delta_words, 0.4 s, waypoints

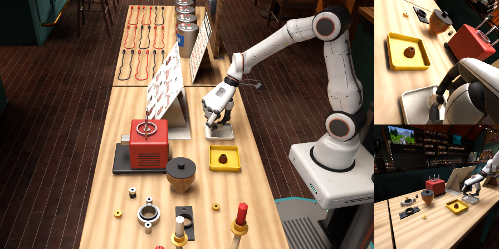R 170 961 1276, -1 100 1, -72 0 -70, 14, tips 24 40 155, 25 89 157, 9 62 91, -14 58 81, -31 59 73. Base. Camera 1780, 2 60 80, 100 -4 0

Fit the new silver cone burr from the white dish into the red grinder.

R left 7 up 67 near 62 cw 2 close 14t501514495i502488494m500502498r499502498l500500499 B500500500
